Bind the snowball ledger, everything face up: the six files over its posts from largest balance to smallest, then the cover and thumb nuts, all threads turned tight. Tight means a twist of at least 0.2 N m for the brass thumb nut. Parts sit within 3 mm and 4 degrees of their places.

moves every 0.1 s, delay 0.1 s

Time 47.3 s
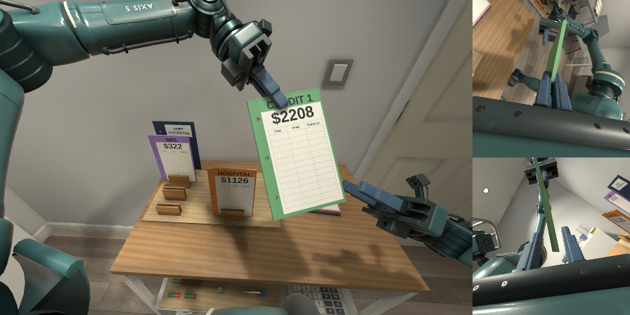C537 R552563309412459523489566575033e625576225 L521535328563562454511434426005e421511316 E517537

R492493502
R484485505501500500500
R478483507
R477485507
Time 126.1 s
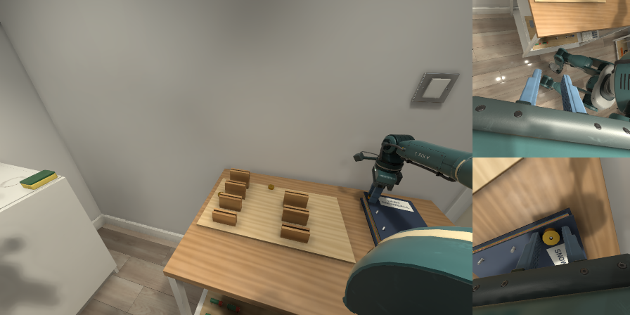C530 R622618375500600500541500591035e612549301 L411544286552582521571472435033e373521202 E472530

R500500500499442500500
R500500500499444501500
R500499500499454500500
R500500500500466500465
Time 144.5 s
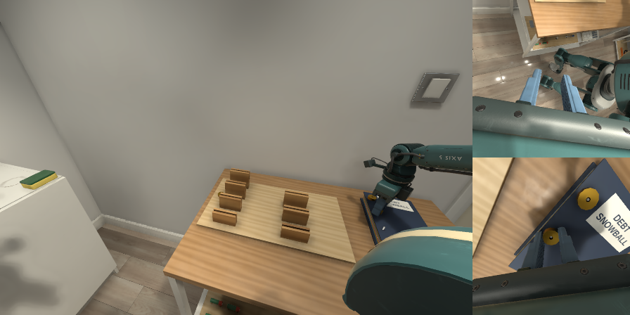C530 R616617358499600500589501545023e616532289 L411544286552582521571472435033e373521202 E472530

R500501500501556499500e500499500
R500501500501556499500
R500501500500556499500
R500501500500555500500
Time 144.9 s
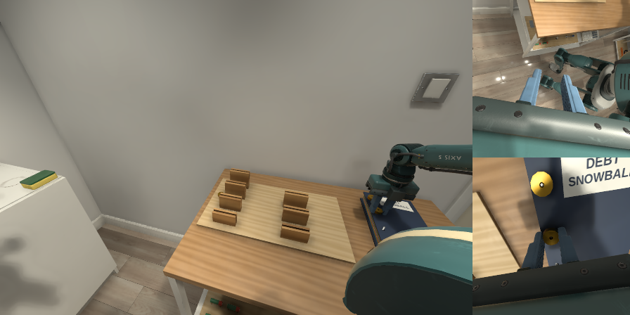C530 R616618358499600500592500462023e616531290 L411544286552583521571472435033e373521203 E472530

R500501500500555500500
R500501500500556499500
R500501500500556499500
R500501500501556499500e500500501
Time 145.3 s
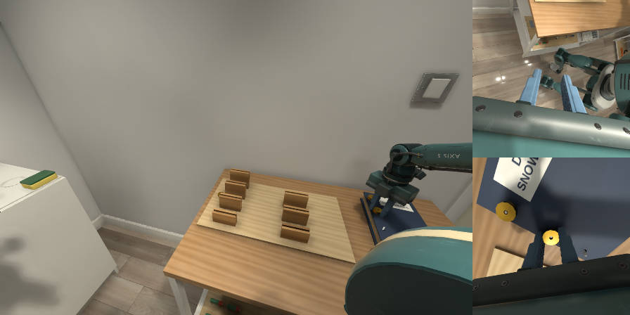C530 R616618358499600500532500405023e615529291 L411544286552583521571472435033e373521202 E472530

R501501500501556500500
R500501500500556500500
R500501500500552500500
R500501500500532500500
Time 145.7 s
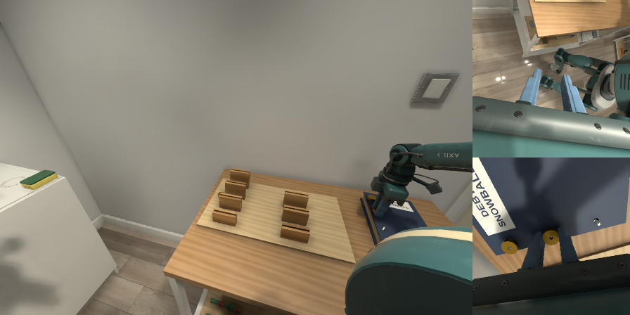C530 R616618358499600500450499414023e615529291 L411544286552582521571472435033e373521202 E472530

hold
hold
R500501500500500500500
R500501500500500500511
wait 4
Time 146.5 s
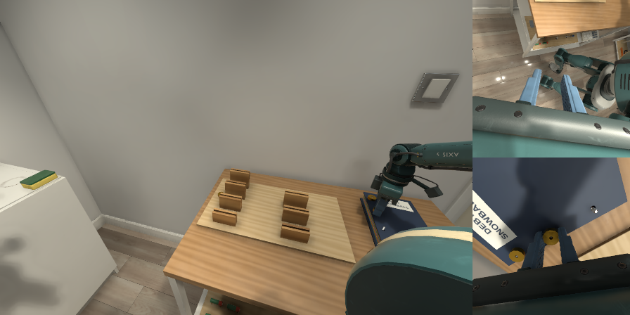C530 R616618358499600500435499424023e614528292 L411544286552582521571472435033e373521202 E472530

hold
hold
hold
R500499500500496500500
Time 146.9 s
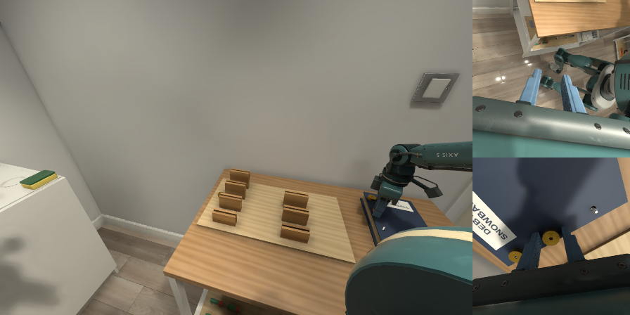C530 R616618358499600500435499424034e614528292 L411544286552582521571472435033e373521202 E472530

R501499500500475500500
R501498500500453500500
R500499500500444500500
R500500500500442500500
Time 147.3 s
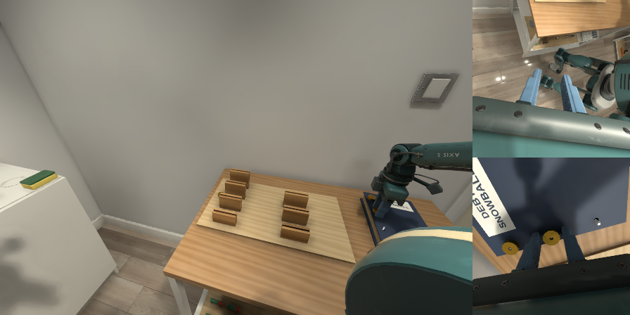C530 R616617358499600500467500406034e615528291 L411544286552582521571472435033e373521202 E472530

R500500500500442500500
R500500500500442500500
R500500500499442500500
R500500500499442500500
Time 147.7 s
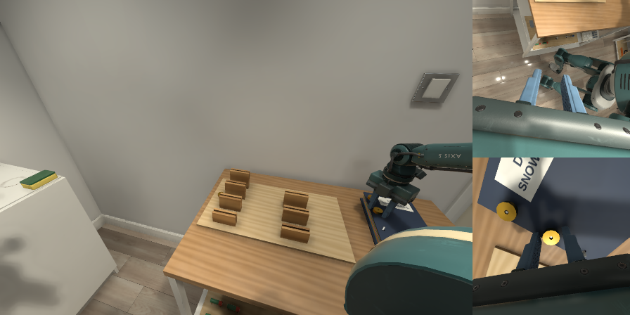C530 R616617358499600500553500415034e615530290 L411544286552582521571472435033e373521202 E472530

R500500500500442500500
R500500500500441500500
R500500500500441500500e503506496
R500500500500442500500
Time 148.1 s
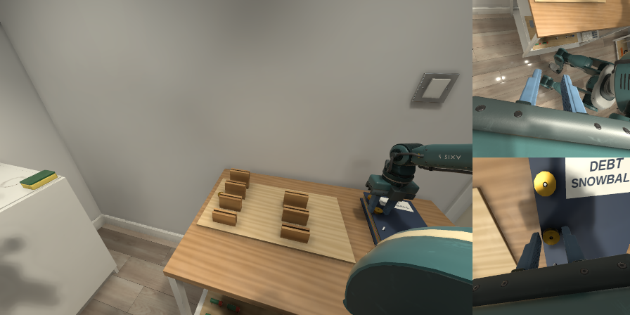C530 R616617358500600500599500488034e616531290 L411544286552582521571472435033e373521202 E472530

R500500500499442500500
R500500500499442500500
R500500500500442501500
R500500500500442500500
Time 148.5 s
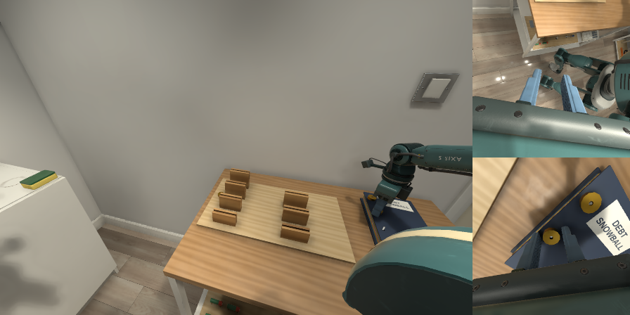C530 R616617358500600500571500570034e617533289 L411544286552582521571472435033e373521202 E472530

R500500500500442500500
R500500500499442500500
R500500500499442500500
R500501500499443500500
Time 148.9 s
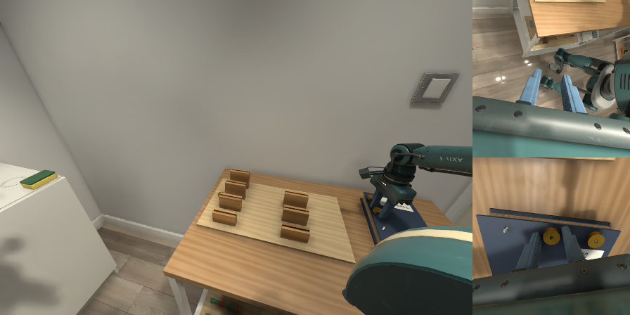C530 R616617358500600500490500599034e617533289 L411544286552582521571472435033e373521202 E472530

R500500500500453500500
R500500500500467500466
R501500500500482500500
hold
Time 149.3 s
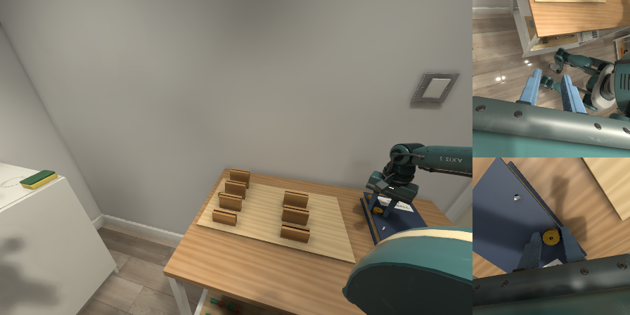C530 R616617358500600500428500569028e617534289 L411544286552582521571472435033e373521202 E472530

hold
R500500500500504500500
R500500500500524500500e501503499
R500500500500545500500
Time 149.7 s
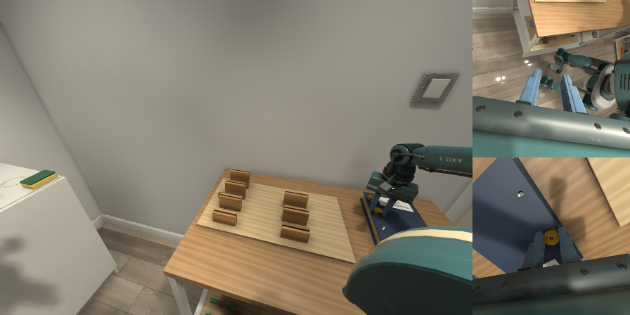C530 R616617358500600500426500567023e617534289 L411544286552582521571472435033e373521202 E472530

R500500500500554500500
R500500500500556500500
R500500500500556500500
R500500500501556500500
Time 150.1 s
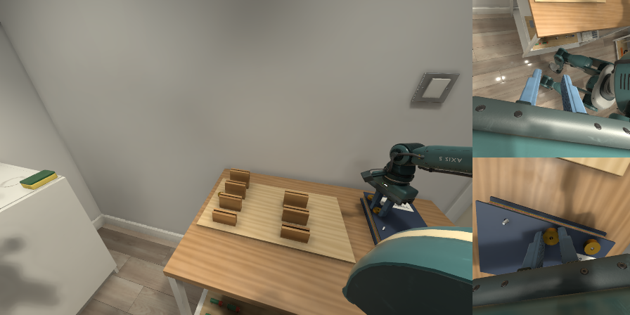C530 R616617358500600500493500600023e617534289 L411544286552582521571472435033e373521202 E472530

R500500500501556500500
R500500500501555499500
R500500500501555499500
R500500500501556500500e500499500
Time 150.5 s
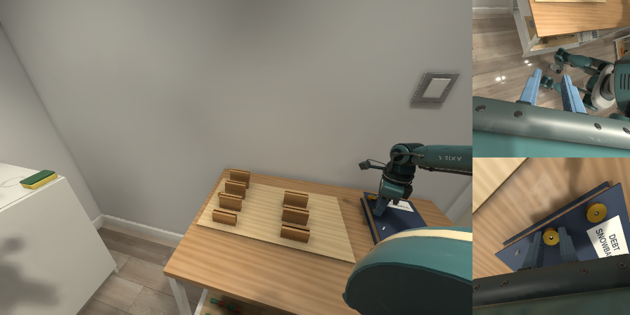C530 R616617358499600500570501571023e616532289 L411544286552583521571472435033e373521202 E472530

R500500500500556500500
R500500500500556499500
R500500500500556499500
R500500500500556499500
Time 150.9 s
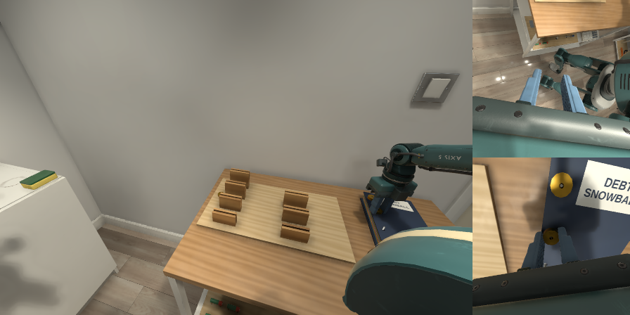C530 R616617358499600500600501493023e616531290 L411544286552583521571472435033e373521202 E472530

R500500500500556499500
R500500500500555499500
R500500500500555499500e500500500
R500500500500556499500
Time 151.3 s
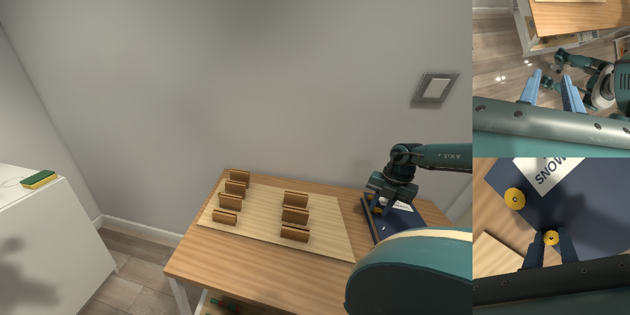C530 R616617358499600500560500420023e615530291 L411544286552583521571472435033e373521202 E472530

R500500500500556499500
R500500500501556499500
R500500500501556499500
R500500500501552500500
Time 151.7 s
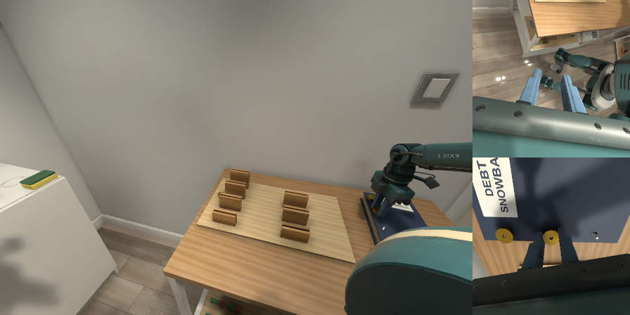C530 R616618358500600500479500402023e615529291 L411544286552583521571472435033e373521202 E472530

R500500500500532500500
R500500500500511500500
hold
hold
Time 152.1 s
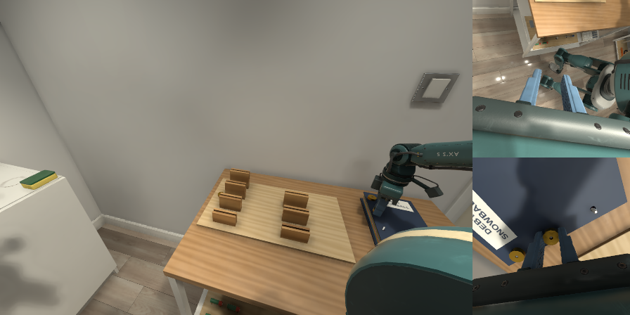C530 R616618358500600500434499425023e614527292 L411544286552582521571472435033e373521202 E472530

R500500500500499500511
hold
R500500500500500500500
hold
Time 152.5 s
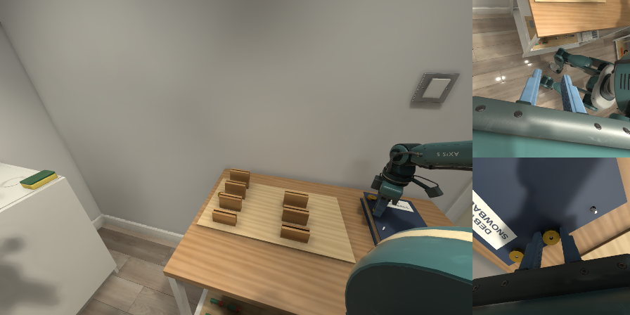C530 R616618358500600500435499424033e614527292 L411544286552582521571472435033e373521202 E472530

R500500500500496500500
R500500500500475500500
R500500500500453500500
R500500500500444500500
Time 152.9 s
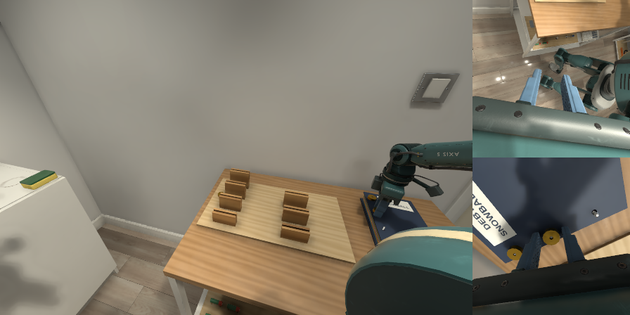C530 R616618358500600500448500415034e614528292 L411544286552582521571472435033e373521202 E472530

R500500500500442500500
R500500500499442500500
R500500500499442500500
R500500500500441500500e503506497
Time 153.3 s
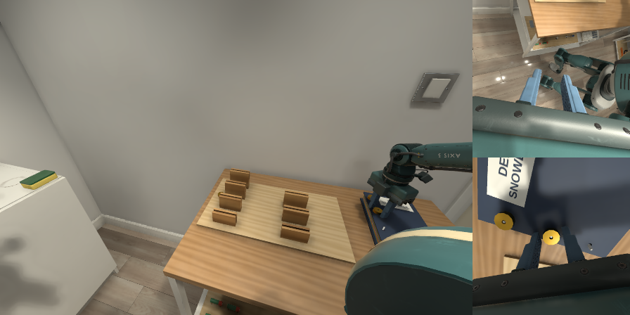C530 R616617358500600500532500405034e615529291 L411544286552582521571472435033e373521202 E472530

R500500500500441500500
R500500500500442500500
R501500500499442500500
R500500500499442500500
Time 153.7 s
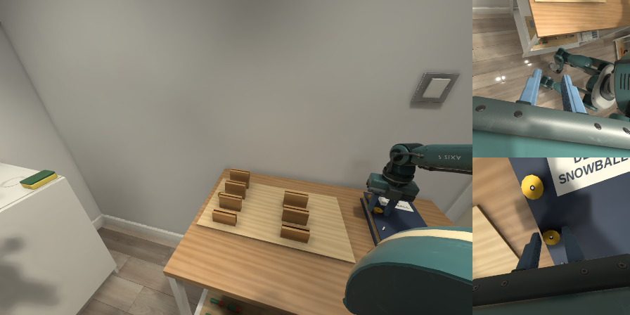C530 R616617358500600500594500467034e616531290 L411544286552582521571472435033e373521202 E472530

R500500500500442500500
R500500500500442501500
R500500500499442500500
R500500500499442500500
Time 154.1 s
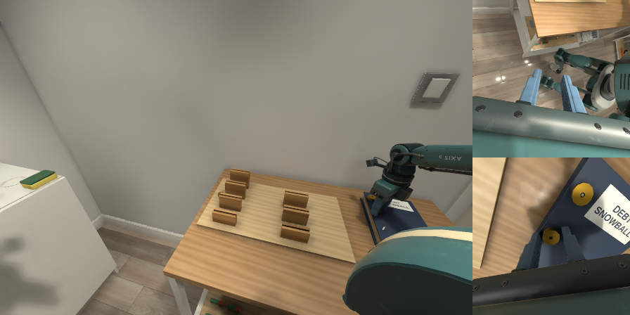C530 R616617358500600500585500552034e616532289 L411544286552582521571472435033e373521202 E472530

R500500500500441501500
R500500500500442501500e502504497
R500500500500442500500
R499500500500442500500
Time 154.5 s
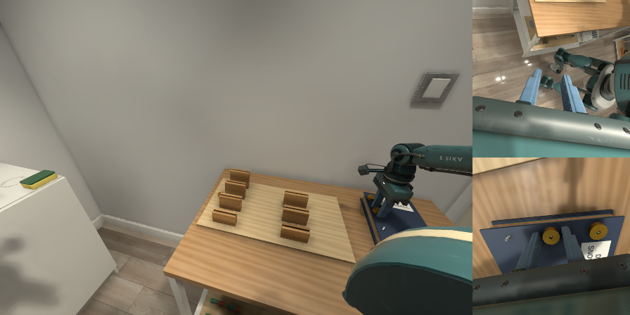C530 R616617358499600500512500599034e617533289 L411544286552582521571472435033e373521202 E472530

R500500500499444500500
R501500500499454500500
R500500500500466500466
R500500500500482500500
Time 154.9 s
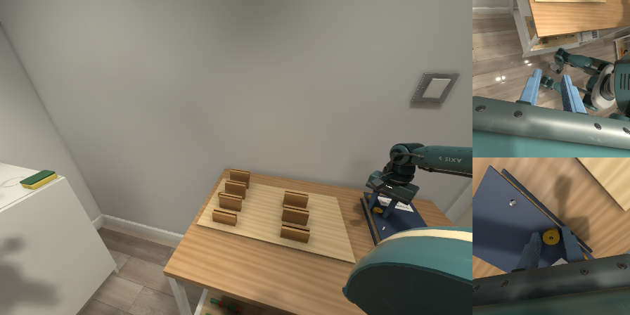C530 R616617358499600499436500577034e617534289 L411544286552582521571472435033e373521202 E472530

R500500500500494500500
hold
R500500500500504500500
R500500500500524500500
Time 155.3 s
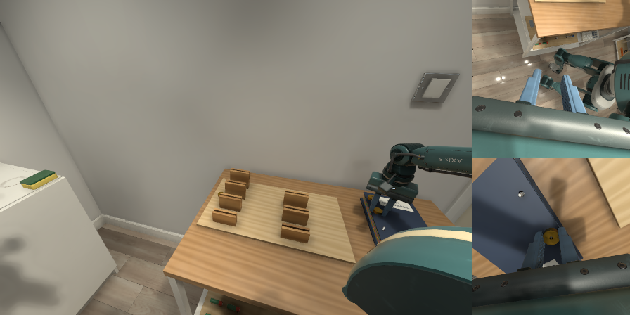C530 R616617358500600500424500565023e617534289 L411544286552582521571472435033e373521202 E472530

R500500500500546500500
R500500500501554500500e500499500
R500500500501555499500
R500500500501556499500
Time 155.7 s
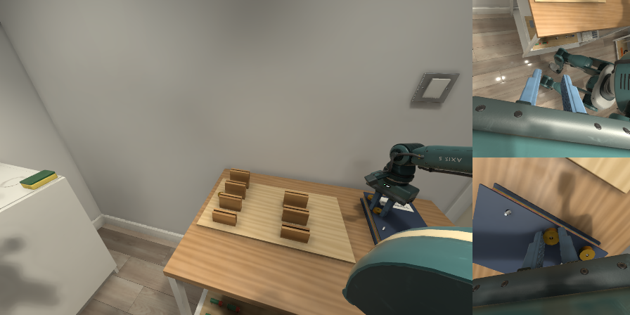C530 R616617358499600500472500596023e617534289 L411544286552582521571472435033e373521202 E472530

R500500500501556500500
R500500500501556500500
R500500500501556500500
R500500500501555500500e500499500
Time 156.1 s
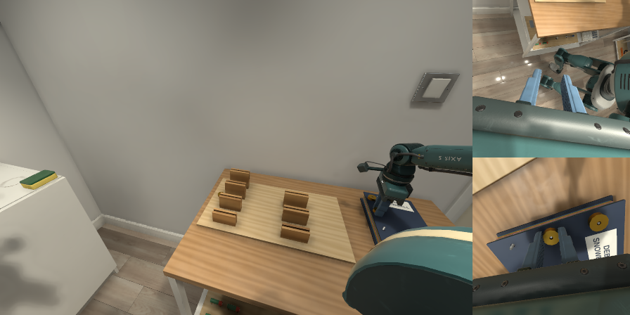C530 R616617358499600499554501584023e617532289 L411544286552583521571472435033e373521202 E472530

R500500500501555499500
R500500500500556499500
R500500500500556499500
R500500500500556499500
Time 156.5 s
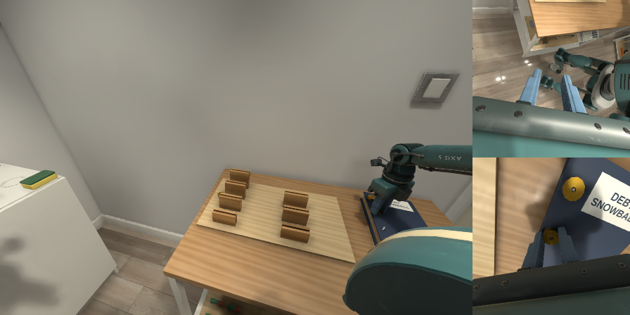C530 R616617358499600500599501514023e616532290 L411544286552583521571472435033e373521202 E472530

R500500500500556499500
R500500500501556499500e500499500
R500500500500555499500
R500500500500555500500
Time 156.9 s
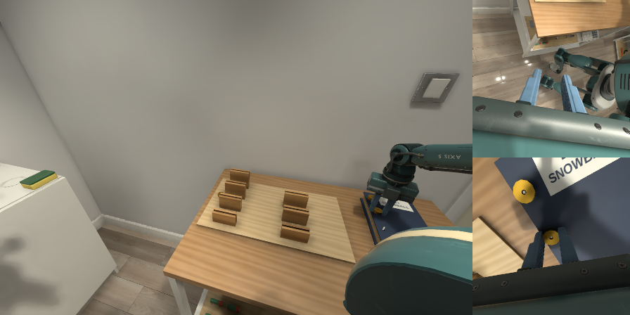C530 R616618358499600500575500434023e616531290 L411544286552583521571472435033e373521202 E472530

R500500500500556500500
R500500500500556499500
R500500500500556499500
R500500500501556500500
